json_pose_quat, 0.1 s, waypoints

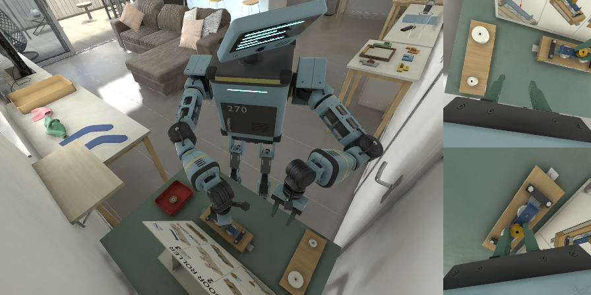R 559 -7 68, 1 -2 -100, 91 42 0, 25. L 521 206 127, 34 -15 -93, -41 -91 0, 50. Base. Camera 891 150 877, -65 -25 -72, -27 96 -9
{"right": {"position": [0.559, -0.007, 0.068], "rotation": [0.007, 0.539, 0.842, -0.006], "gripper": 0.025}, "left": {"position": [0.521, 0.206, 0.127], "rotation": [0.041, 0.960, -0.208, 0.184], "gripper": 0.050}, "base": [0.000, 0.000, 0.000]}

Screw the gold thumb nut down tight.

{"right": {"position": [0.559, -0.008, 0.069], "rotation": [0.008, 0.724, 0.690, 0.001], "gripper": 0.000}, "left": {"position": [0.521, 0.204, 0.128], "rotation": [0.038, 0.959, -0.211, 0.185]}}
